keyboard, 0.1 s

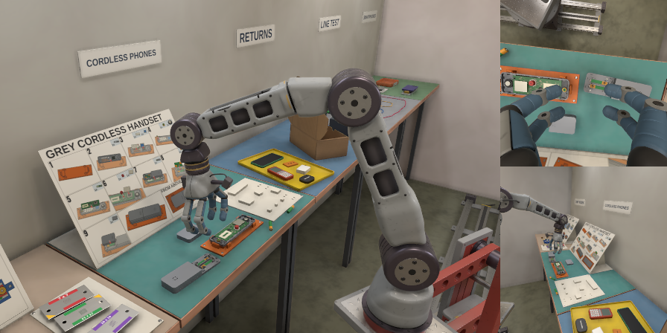R -93 573 901, 17 98 -8, -43 0 -90, 58, tips 18 -37 138, 18 37 137, -18 37 137, -18 -37 137. Base. Camera 1467, 1 41 91, 100 -2 0

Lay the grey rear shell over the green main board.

> a3 f1 s4 q4 j1
